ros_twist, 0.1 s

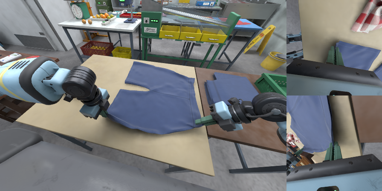R 436 -182 48, 0 58 -81, -18 -80 -57, 4. L 384 241 49, 6 0 -100, 100 -2 6, 3. Base. Camera 209 17 445, 63 14 -76, 22 -98 0

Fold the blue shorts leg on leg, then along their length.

right_twist: {linear: {x: 0.025, y: -0.007, z: 0.050}, angular: {x: 0.19, y: 0.27, z: -0.45}}
right_gripper: {position: 0.005}
left_twist: {linear: {x: 0.058, y: -0.002, z: 0.091}, angular: {x: -0.01, y: -0.16, z: 0.04}}
left_gripper: {position: 0.000}
cmd_vel: {linear: {x: 0.000, y: 0.000}, angular: {z: 0.00}}
